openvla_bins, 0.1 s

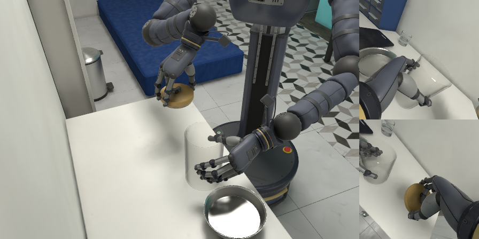R -1 -75 934, 3 77 64, -76 43 -49, 59, tips 16 -3 124, 21 104 124, 4 40 108, -14 100 123, -28 95 107. L 67 91 834, -89 11 45, 30 -62 73, 96, tips 15 17 121, 21 -98 126, 4 -98 125, -12 -100 122, -28 -98 105. Camera 705, -3 -77 -64

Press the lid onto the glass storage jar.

132 126 112 128 120 121 117 128 128 128 128 128 128 128 128 128 128 128 128 128 128 128 128 128 128 128 128 128 248 128 128 128 128 131 129 128 129 128 128 129 128 128 129 129
